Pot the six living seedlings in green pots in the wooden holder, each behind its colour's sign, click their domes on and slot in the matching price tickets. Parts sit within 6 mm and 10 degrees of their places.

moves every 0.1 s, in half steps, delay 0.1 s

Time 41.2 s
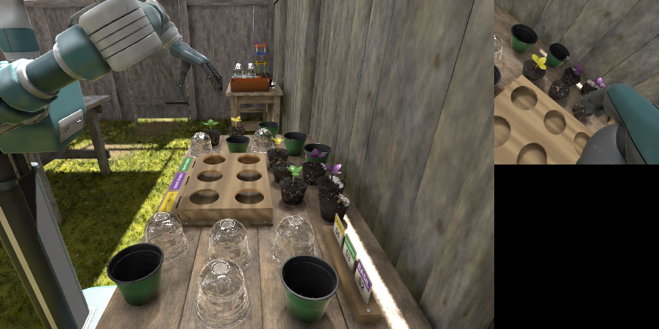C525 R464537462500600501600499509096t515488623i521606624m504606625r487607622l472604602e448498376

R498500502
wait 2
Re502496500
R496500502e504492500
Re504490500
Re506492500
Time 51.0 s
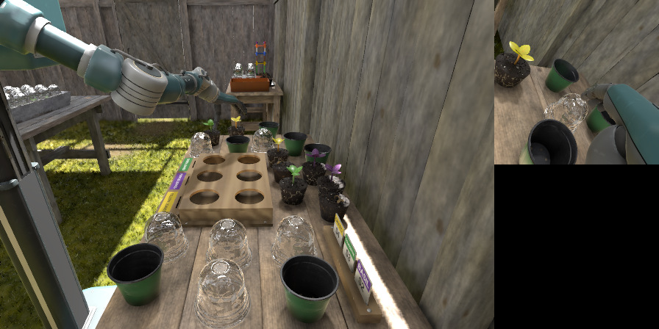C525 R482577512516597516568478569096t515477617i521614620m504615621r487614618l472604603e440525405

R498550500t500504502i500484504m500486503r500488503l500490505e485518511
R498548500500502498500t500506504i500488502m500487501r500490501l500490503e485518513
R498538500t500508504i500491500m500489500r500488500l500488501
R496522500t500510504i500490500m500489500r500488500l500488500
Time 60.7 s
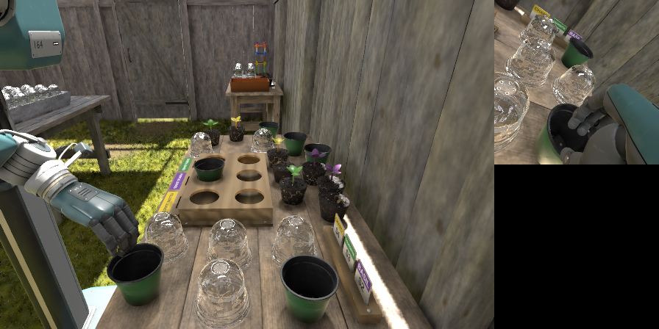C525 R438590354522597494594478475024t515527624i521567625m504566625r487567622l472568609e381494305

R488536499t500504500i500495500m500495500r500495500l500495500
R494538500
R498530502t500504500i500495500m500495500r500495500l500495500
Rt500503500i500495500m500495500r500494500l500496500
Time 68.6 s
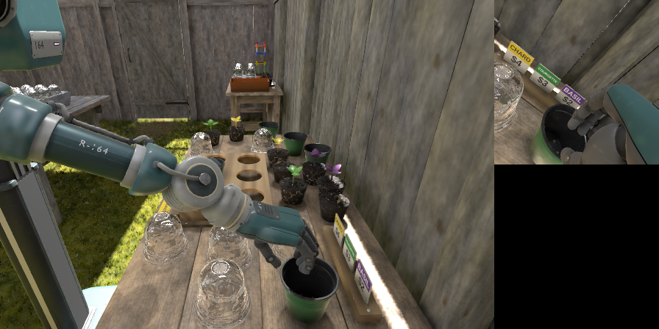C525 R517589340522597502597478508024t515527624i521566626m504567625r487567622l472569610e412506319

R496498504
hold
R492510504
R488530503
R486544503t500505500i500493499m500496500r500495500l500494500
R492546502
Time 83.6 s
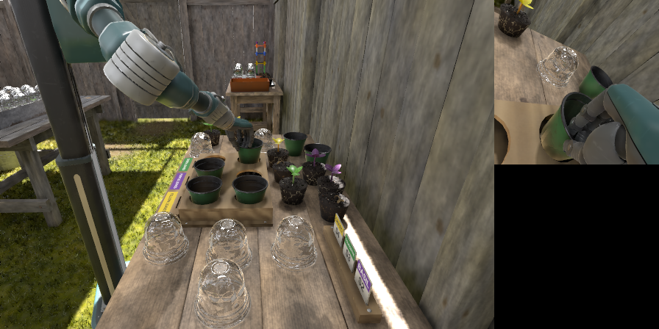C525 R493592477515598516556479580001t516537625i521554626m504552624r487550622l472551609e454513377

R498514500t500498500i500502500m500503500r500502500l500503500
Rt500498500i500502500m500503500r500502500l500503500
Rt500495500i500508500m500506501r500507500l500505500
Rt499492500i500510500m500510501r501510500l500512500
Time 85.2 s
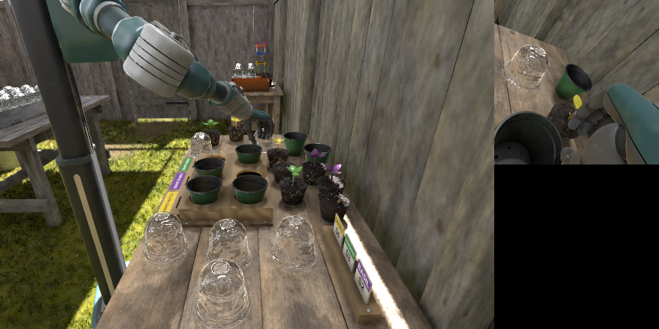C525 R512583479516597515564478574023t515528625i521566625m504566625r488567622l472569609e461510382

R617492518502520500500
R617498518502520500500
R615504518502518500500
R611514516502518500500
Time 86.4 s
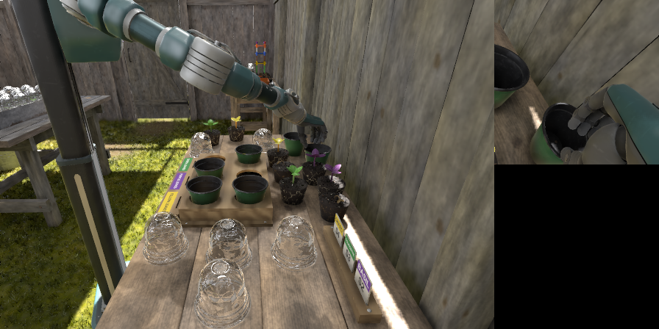C525 R557590485518597513580478556023t515528625i521566625m504566625r488567622l472569609e477515409

hold
R492518498
R488536497t500504500i500498500m500498500r500497500l500497500
R488546499t500506500i500496500m500495500r500494500l500494500
R494538500t500506500i500496500
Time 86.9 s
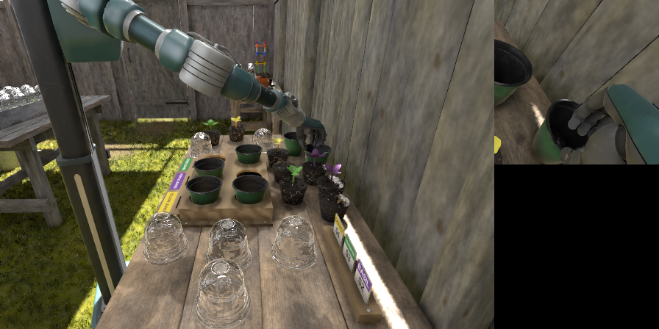C525 R556593485518597513580478556022t515529625i521566625m504566625r488566622l472568609e476517410

R498524502t500506500i500495500m500495500r500494500l501494500
Rt500505500i500495500m500495500r500494500l501494500
R496498500t500505500i500495500m500495500r500494500l500494500
Rt500505500i500495500m500495500r500494500l500494500
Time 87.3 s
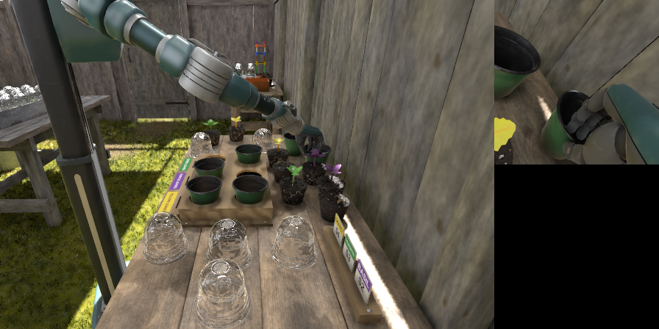C525 R556599485518597513580478556008t515536625i521560625m504559625r488558622l472560610e476520412

Rt500506500i500495500m500495500r500495500l500495500
Rt500501499i500499500m500495500
Rt500506498i500497499m500500499r500498499l500497500
Rt500511496i500495498m500501499r500497499
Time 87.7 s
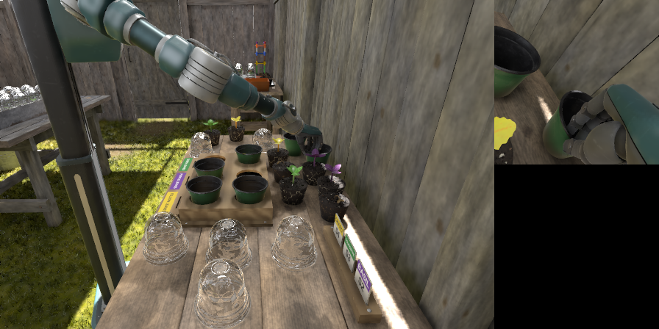C525 R556599485519597513580477556002t515538626i521557626m504553625r487553623l472554610e476520412

Rt501515495i499493497m500500499l500499500
R496482502t501515495i499492497e506486494
R494452502r501497499e509470479
R492418498t500513496e510454463
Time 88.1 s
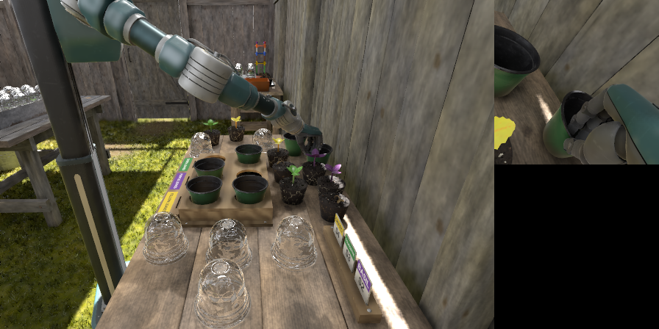C525 R556598485518597512580478556000t516540625i521557626m504553624r487552622l472552610e476519411

R484400493e505446454
R471394486500498500500
R457400478500496500500
R440416467500494500500
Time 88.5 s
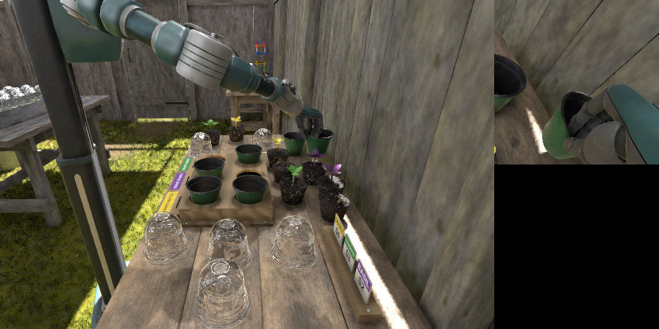C525 R554580483519597513580477556000t516540625i521557626m504553624r488552623l472552610e476510402

R424436458500494500500
R413456451500492500500
R405480447500492502500
R405498445500492502500
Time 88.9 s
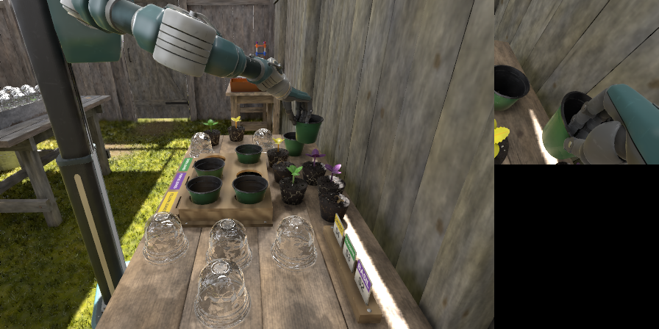C525 R540566475519597514578477559000t516540625i521557626m504553624r488552623l472552610e469502386

R405514443500492502500
R405520443500492500500
R405526445500492500500
R405528447500492500500
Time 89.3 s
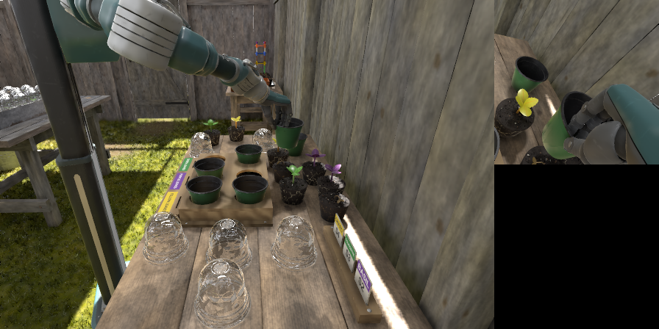C525 R522568463518597515574477563000t516540625i521557626m504553624r488552623l472552610e456497373

R409532447498492502500
R411536447498494502500
R415538451500494502500t499512496r500496498
R428542460500494500500
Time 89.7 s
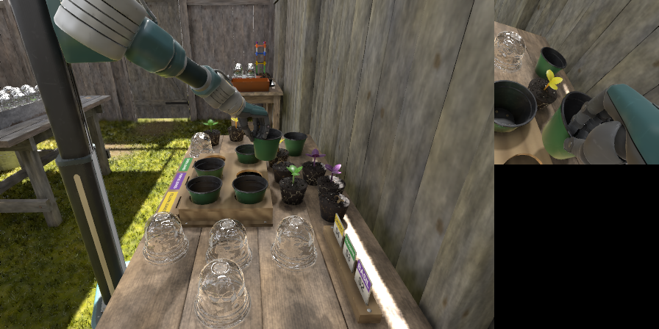C525 R504574452517597515571477566000t516540625i521557626m504553624r488552623l472552610e445491365

R450544471
R471536484500498500500
R488518495
R496504500
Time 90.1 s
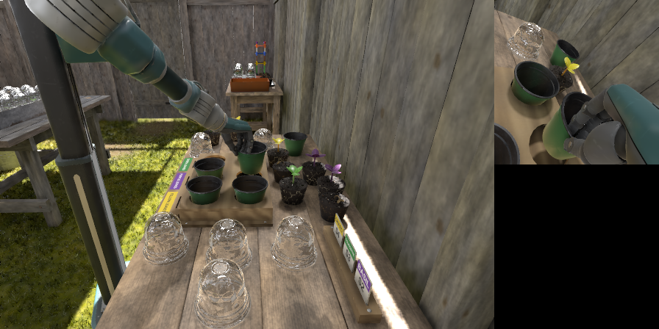C525 R493581446517597516569477568000t515540625i521557626m504552624r487552622l472552610e441489362

hold
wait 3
R500498502
hold
hold
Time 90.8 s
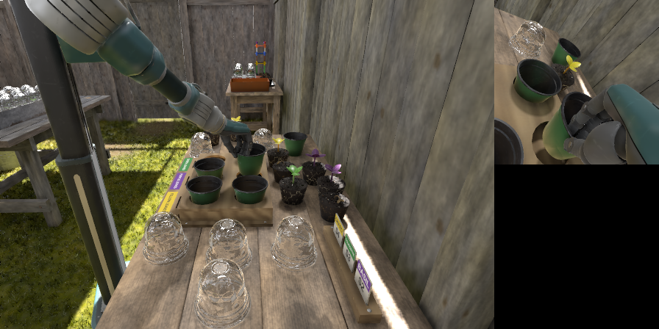C525 R493583445516597516569477568000t515540625i521557626m504552624r487552622l472552610e441490362

Rt498512495
hold
hold
R496528504498500500500
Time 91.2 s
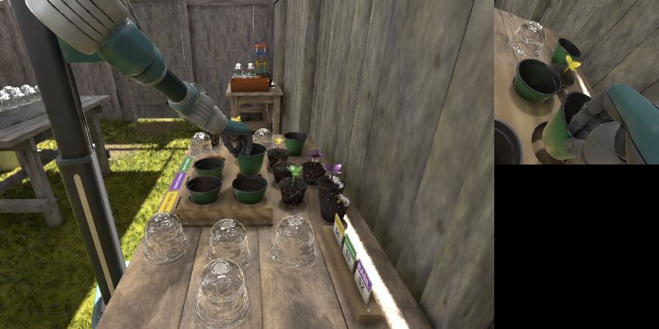C525 R493583445516597516569477568000t515540625i521557626m504552624r487552622l472552610e441490362

R494556504496500500500t499509497i500494498r501497499e513540513
R494570504t500503499i500498499r500499500e515546515
R498558502t500499500i500501500m500501500r500501500l500501500
R496536502t500499500i500501500m500502500r500501500l500502500
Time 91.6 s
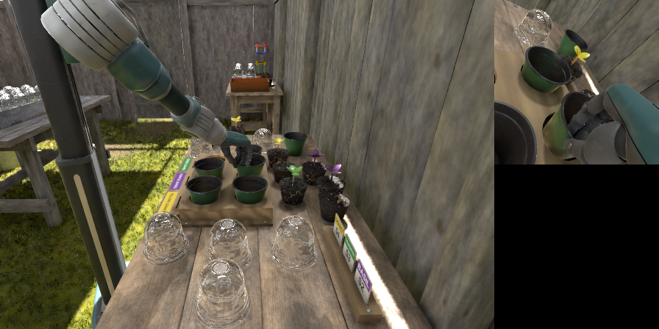C525 R492593446516598515569478569001t515539625i521557626m504552624r487552623l472552610e443496364

Rt500499500i500502500m500503500r500502500l500503500
R498500502t500498500i500503500m500503500r500503500
Rt499493500i500505500m500506501r500503498l500505500
Rt500491500i500507500m500509501r501510499l500513500
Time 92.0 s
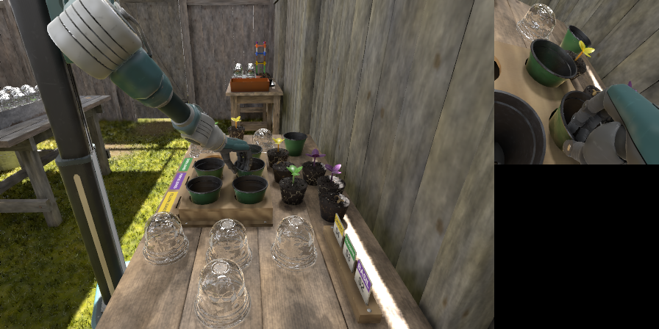C525 R492596446516598515569478569007t515537625i521560626m504556624r487555622l472555610e443499365

Ri500504500m500508501r501508499l501513499
Rr500508500
Rl500503500
hold
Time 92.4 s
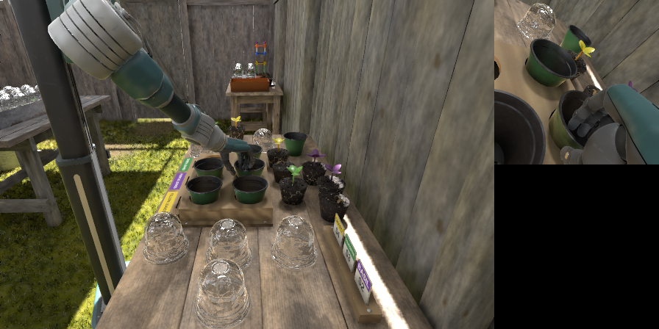C525 R492596446516598515569478569021t515529625i521565626m504565625r487565621l473568609e443499365

R498482504t500499500i500501500m500501500r500501500
R502452508
R516434527m500501500
R533440556
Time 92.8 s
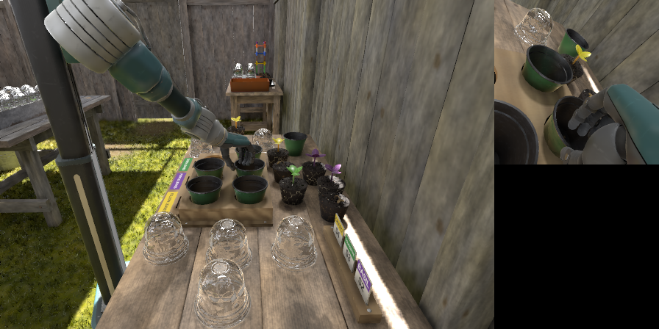C525 R493591446516598514569478569023t515528625i521566626m504566625r487566621l472569609e443497365

R549458581
R557472591502498500500
R559480591
R559484591
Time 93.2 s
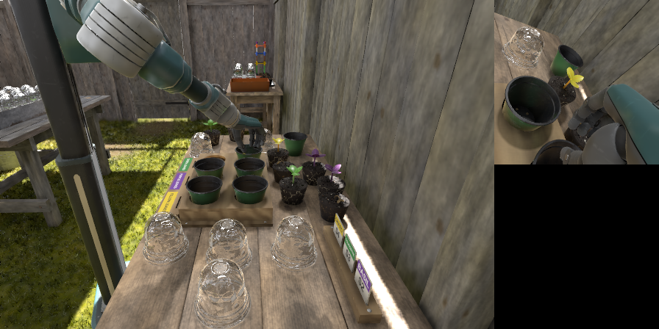C525 R503583462516598515569478569023t515528625i521566626m504566625r487566621l472569609e450499369

R559486593e566528563
R557490593e566524571
R559490593e562520573
R559492591e558520577
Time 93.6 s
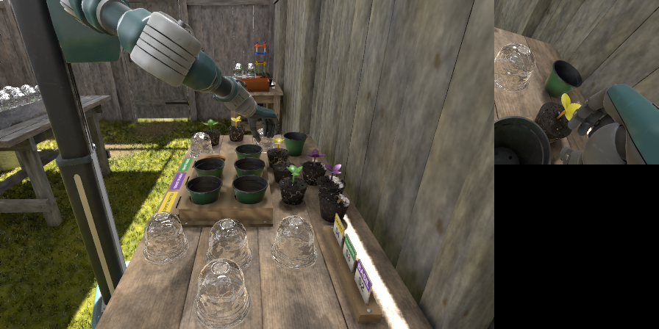C525 R515581480516598515569478569023t515528625i521566626m504566625r487566621l472569609e464505382

R559492591e555516581
R559496591e551512583
R559498593e547512590
R559504593502500498500e543510596
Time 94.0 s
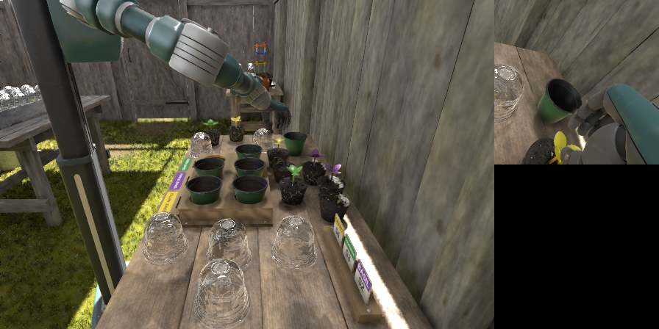C525 R528580499516598515569478569023t515528625i521566626m504566625r487566621l472569609e475509399

R555512589
R553524581
R540538564500502500500
R524548541
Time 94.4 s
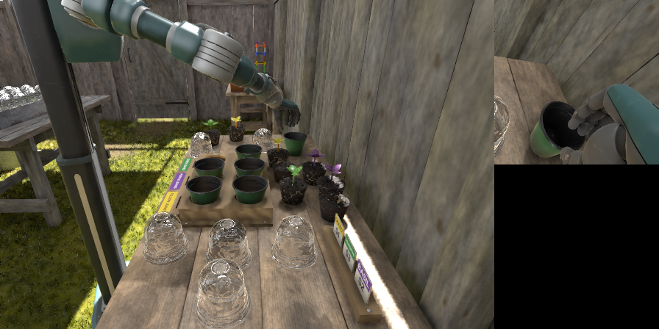C525 R539583516516598515569478569023t515528625i521566626m504566625r487566621l472569609e482511418

R509542518
R500522504
hold
hold
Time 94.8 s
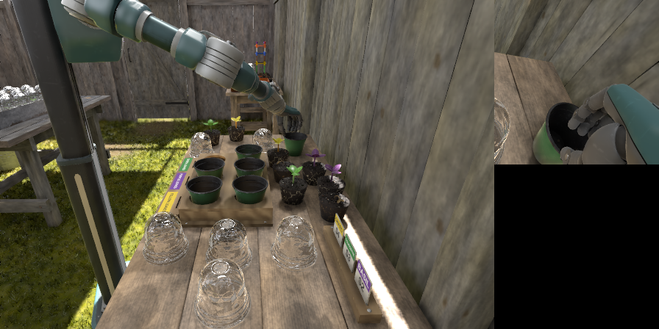C525 R542590520516598515569478569023t515528625i521566626m504566625r487566621l472569609e482515427

hold
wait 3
R494500500
hold
hold
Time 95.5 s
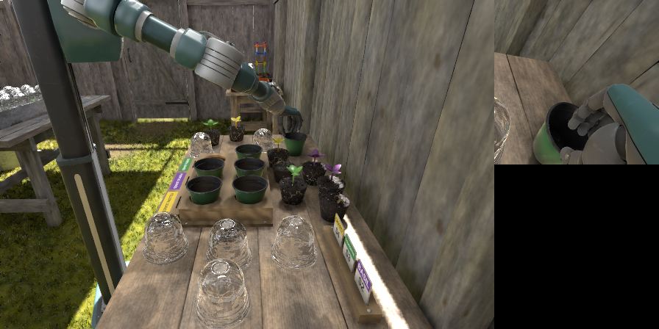C525 R541590520516597515569478569023t515528625i521566626m504566625r487566621l472569609e482515427

hold
R498518500
R500536498t500504500i500496500m500497500r500498500l500497500
R498546498t500506500i500494500m500495500r500496500l500495500
R500536500t500506500i500493500m500495500l500495500
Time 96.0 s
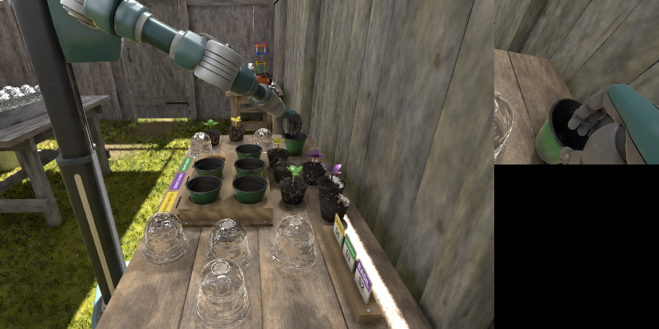C525 R541594519516598515569478569022t515529625i521565626m504565625r487566621l472568609e481517428

R496522500t500506500i500493500m500495500r500496500l500494500
Rt500506500i500493500m500495500r500496500l500494500
R496500502t500506500i500493500m500495500r500496500l501494500
Rt499506500i500494500m500495500r500496500l501494500
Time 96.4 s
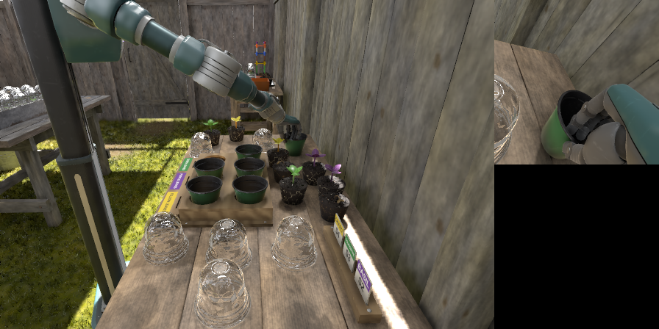C525 R541599519516597515569478569006t516536625i521556626m504559625r487561621l472560609e480520430

Rt499501499i500497499m500495500r500496500l501494500
Rt500505499i500495499m500499500r500495500l500495500
Rt500511497i500494498m500500499r500491500l500494500
Rt501516495i500493498m500500499r500492500l499496500
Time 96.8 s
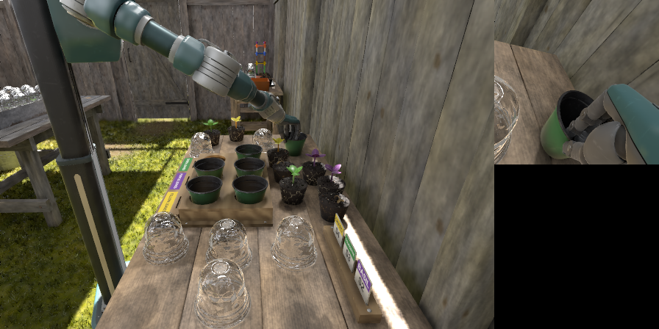C525 R542598519516597515569478569002t515536626i521552626m504553626r487555621l473553610e480520430

Rt501518494i499490497m500498499r501498499l499499500
R494484500t501517494i499489496r501497499
R492452500t500515494l500501500
R488414497502498500500i499491497r500497499l501499500e520448463
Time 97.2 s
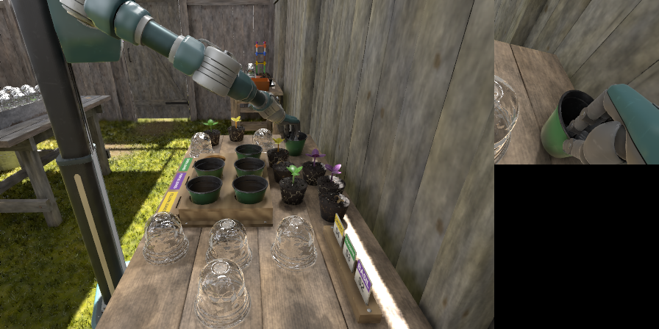C525 R541598519516598515569478569000t516538626i522553626m504552624r487553622l472550610e480520430

R477394489502496500500
R459394478500494500500t501517495i499494498r501496498
R440404469498492500500
R426420460500490500500
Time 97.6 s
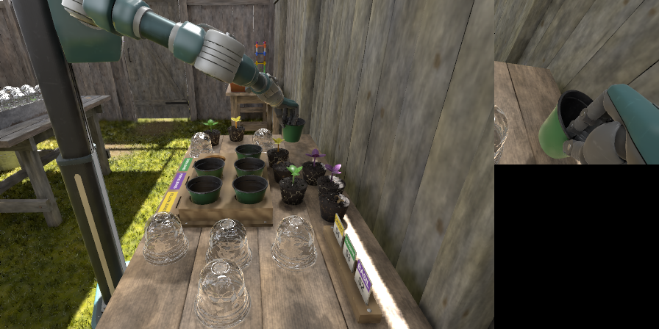C525 R538579517516597516568477570000t516537625i521552626m504552624r487553622l473549610e483510419

R413438453500490502500e482462419
R403458447500488502500e474470419
R397474446498488500500e468476422
R395488444500486500500
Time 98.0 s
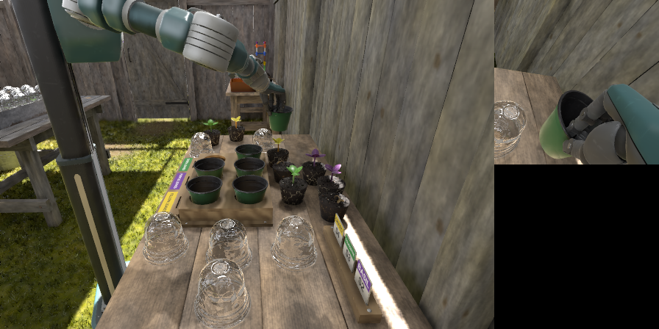C525 R522566508515597518563477574000t516538626i522553626m504552624r487553622l473549610e480502403

R395498444500486502500
R395502444500486502500
R395504444498486500500
R395508444500486500500
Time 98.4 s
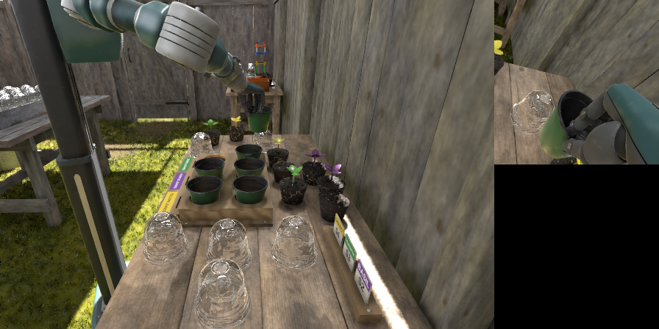C525 R504564498513597519557477579000t516538626i522553626m504552624r487553622l473549610e471501388

R397512446500486500500
R397518446500488502500
R399524445498488502500e445480449
R405538449498488502500
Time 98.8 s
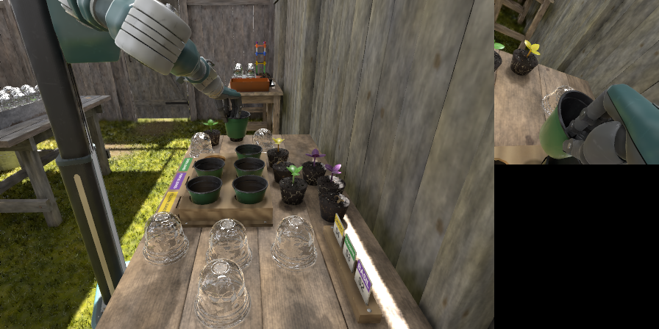C525 R484566486512597520549477584000t516538626i522553626m504552624r487553622l473549610e459499376

R418552456500488500500
R438564467500492500500
R463566480
R484550493
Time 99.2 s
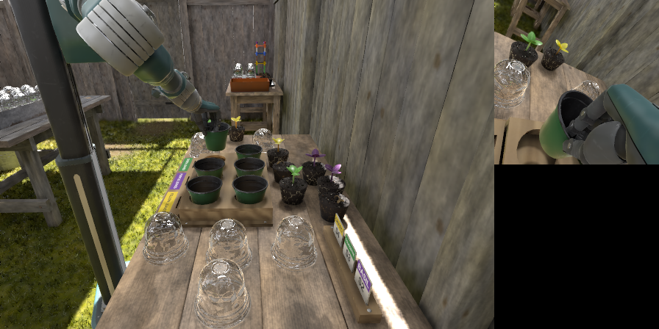C525 R466575476510597521542477588000t516538626i522553626m504552624r487553622l473549610e450499369

R492526498500498500500
Rr501495497
hold
hold
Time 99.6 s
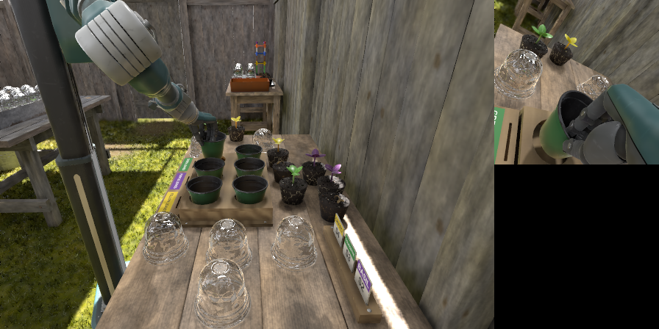C525 R462583474510597521541477588000t516538626i522553626m504552624r487552622l473549610e449502370

R502528506498500500500r500497498
R505556512496502498500t500512496i499494498r500498499
R503570510t500504499i500498500r500499500
R500560506t500499500i500501500m500501500r501500500
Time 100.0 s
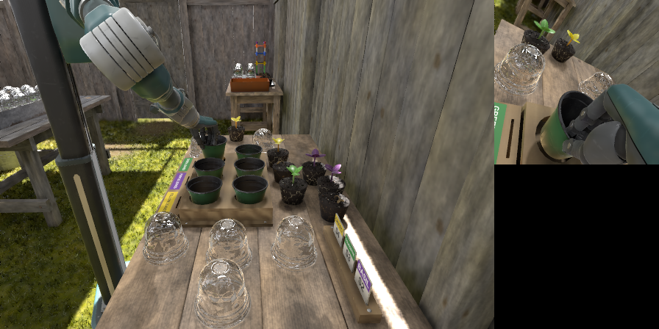C525 R463587474510598520541478588000t516538626i521553626m504552624r487552621l473549610e450506372

R498536500t500499500i500501500m500502500r500501500l500502500
R496512500t500498500i500501500m500503500r500502500l500503500
Rt500498500i500502500m500503500r500503500
Rt500495499i500506500m500506500r500505500l500507500
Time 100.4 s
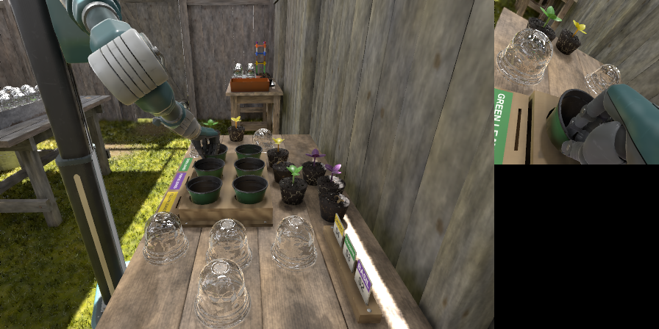C525 R463596475511598519542478588004t516535626i521555627m504554624r487554622l473551609e450512374

Rt499492499i500514500m500511501r500509499l500517500
R498500502t499494499i500511500r500509500l501517499
Ri500505499m500505501r500507500l501509499
Rl500503500
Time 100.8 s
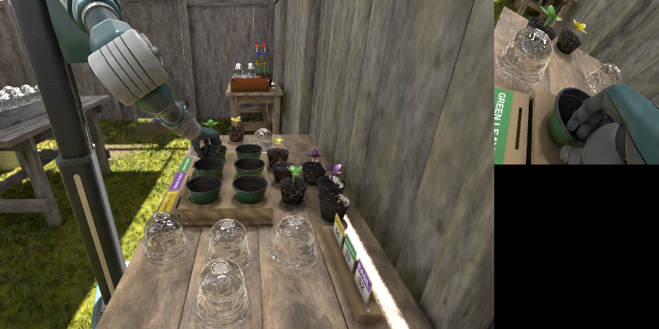C525 R463597475511598519542478588022t516528625i521566626m504564625r488563621l472566609e450512374

Rr500501500l499500500
Ri500499500
Rt500501500
R500498502
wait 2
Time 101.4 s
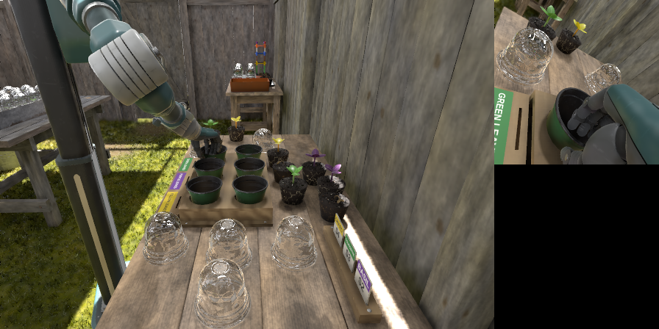C525 R463597475511598519542478588022t515528625i521565626m504565625r487566622l472568609e450512374

hold
R498466508t500495500i500505500m500505500r500505500l500505500e512478497
R503436520t500489500i500511500m500511500r500511500l501510500
R513430555498500500500t500485500i500515500m500515500r500514500l501515500
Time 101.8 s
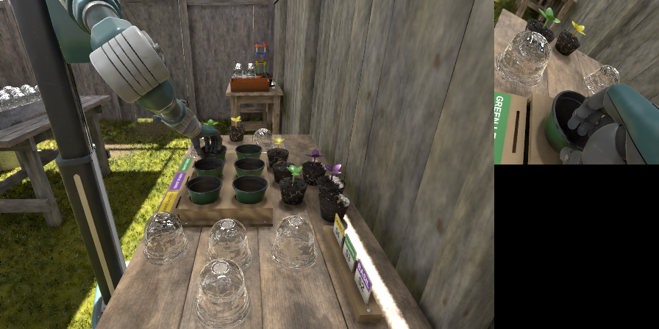C525 R464593476511598519542478588027t515526625i521568626m504568625r487569622l472571609e451511374

R517450589494498502500t500483500i500517500m500516500r500516500l500516500
R522468611494498504500t500482500i500517500m500517500r500515500l500515498
R524478615492498504500t500482500i500517500m500517500r500518500l500514496
R526484615492500504500t500484499i500516499m500517500r500515500l500513495e574524608
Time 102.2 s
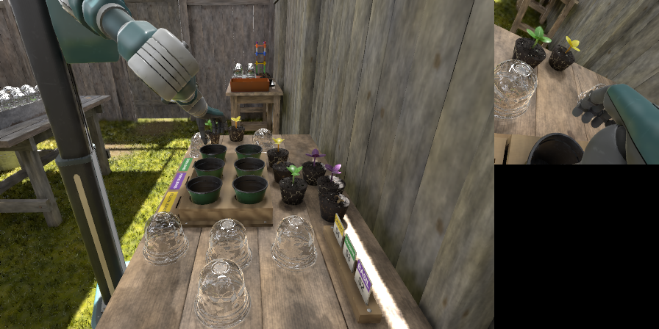C525 R468584493509598516542482589071t515504625i522590626m504589626r487589622l472592608e462512383

R526486617494500502500t500489499r500510500e568516614
R526488617494500502500r500506500
R524490615494500502500
R526490615494500504500
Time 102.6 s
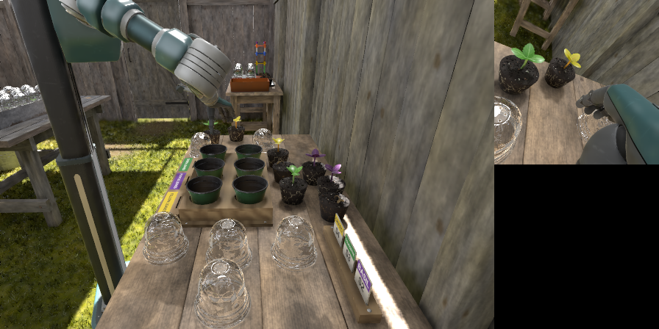C525 R473581514506599512542487590096t515490624i522603625m504603626r487603622l472601604e476516407

R526492617494500504500
R526492617494500502500e527492621
R526494617494500502500e519488621
R526496617494500502500e509486620
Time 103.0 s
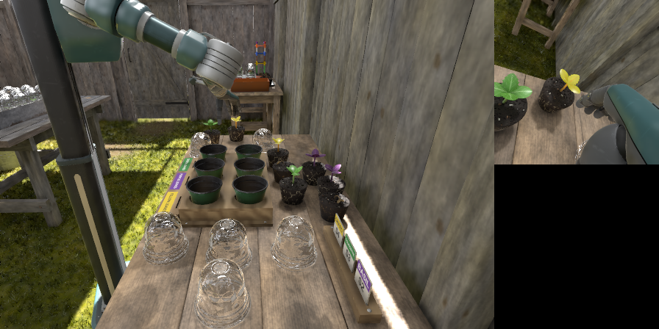C525 R479580540503600506542493591096t515490624i522603625m504603626r487604622l472601604e482516431

R526498617494500502500e499486620
R524502613494500502500
R524510603496502502500
R518522579498502502500
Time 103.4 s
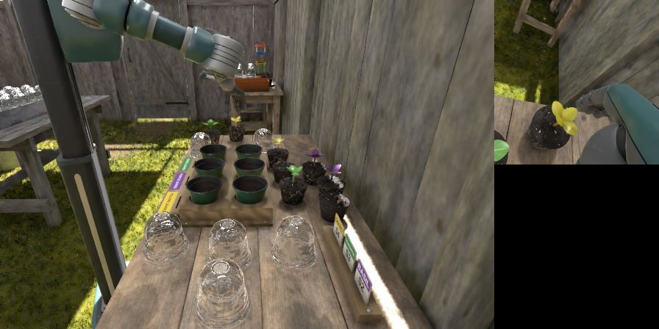C525 R484580562501600501542499591096t515490624i522603625m504603626r487604622l472601604e482513455

R511532551498500500500
R505526524
hold
hold
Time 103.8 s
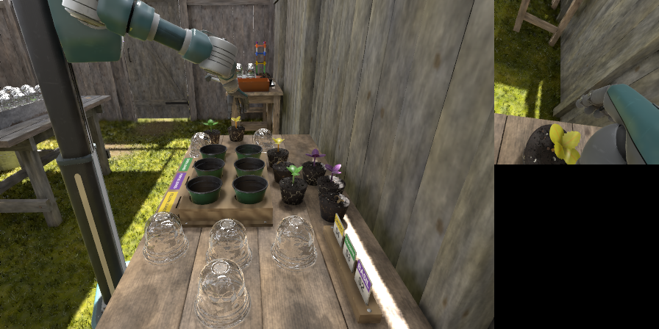C525 R487585572500600500542500591096t515490624i522603625m504603626r487604622l472601604e478514469

R498500498
hold
R498514498
R500538496
